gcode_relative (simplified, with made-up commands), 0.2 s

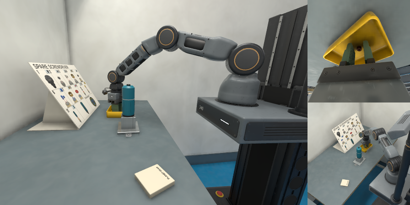R 578 -272 24, -1 0 -100, -46 -89 0, 25. Base. Camera 469 522 259, -12 -97 -23, -99 12 4

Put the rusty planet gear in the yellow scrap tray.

G91 G1 X-1.7 Y1.0 Z31.1
